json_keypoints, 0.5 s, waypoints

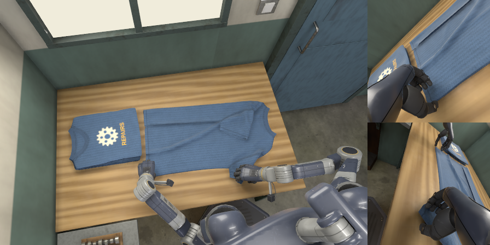R 267 8 33, 0 0 -100, 41 91 0, 36, tips 15 21 125, 21 72 126, 4 72 125, -13 72 122, -28 74 110. L 379 438 32, 0 1 -100, -100 9 0, 36, tips 15 -21 124, 21 -72 125, 4 -72 125, -12 -73 121, -28 -75 109. Base. Camera 83 357 1314, 38 -8 -92, -18 -98 2
{"right": {"points": [266.6, 8.1, 152.6, 255.2, -17.3, 32.6, 277.9, 33.9, 32.7], "thumb": [14.6, 21.4, 124.6], "index": [21.1, 72.3, 125.7], "middle": [4.3, 72.5, 125.1], "ring": [-12.8, 72.5, 122.0], "little": [-27.6, 74.4, 109.5]}, "left": {"points": [378.2, 437.5, 152.1, 350.7, 440.7, 32.1, 406.3, 435.8, 32.2], "thumb": [15.1, -21.4, 124.3], "index": [20.8, -72.4, 125.3], "middle": [4.0, -72.0, 125.4], "ring": [-12.4, -73.0, 121.4], "little": [-27.6, -74.9, 109.3]}, "base": [0.0, 0.0, 0.000]}

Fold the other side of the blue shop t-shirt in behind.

{"right": {"points": [266.8, 8.2, 138.8, 255.4, -17.2, 18.8, 278.1, 34.0, 18.8], "thumb": [14.7, 21.9, 124.7], "middle": [4.3, 72.0, 125.3], "ring": [-12.7, 71.8, 121.9], "little": [-27.6, 74.1, 109.5]}, "left": {"points": [378.2, 437.8, 137.3, 350.8, 440.9, 17.2, 406.2, 436.0, 17.3], "thumb": [15.2, -21.6, 124.3], "middle": [3.9, -72.1, 125.1], "ring": [-12.6, -73.3, 121.3], "little": [-27.9, -75.1, 108.8]}}
